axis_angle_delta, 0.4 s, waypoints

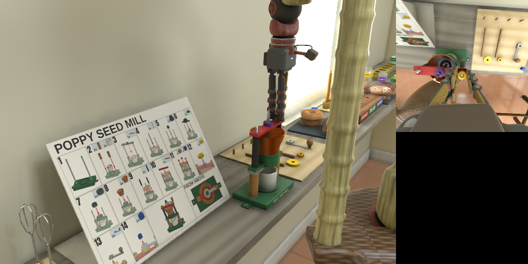R 430 220 231, -1 -1 -100, 87 -49 0, 22. Base. Camera -595 388 564, 93 5 -36, 6 -100 -1

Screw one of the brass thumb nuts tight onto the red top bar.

position: -0.2 -0.1 -0.1; rotation: -0.01 -0.02 -1.00 53.5; gripper: 1.3
base: 0.0 0.0 0.0
